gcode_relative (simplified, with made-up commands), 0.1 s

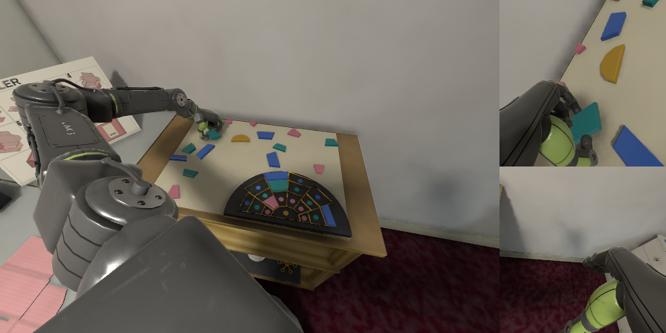R 520 -205 257, 0 0 -100, 100 0 0, 96, tips 15 -12 123, 21 106 124, 4 106 125, -13 107 122, -28 104 102. L 412 597 23, 0 0 -100, -100 4 0, 20, tips 17 -22 107, 17 -70 107, 6 -43 68, -10 -40 60, -21 -40 54. Base. Head 44 49. Camera 77 57 537, 47 46 -75, 70 -72 0

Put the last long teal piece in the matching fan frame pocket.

T2 G91 G1 X0.7 Y-8.2 Z7.9 A0.0 B0.0 C0.5 S5.3
T2 M100 (middle) 0.0 0.0 -1.5
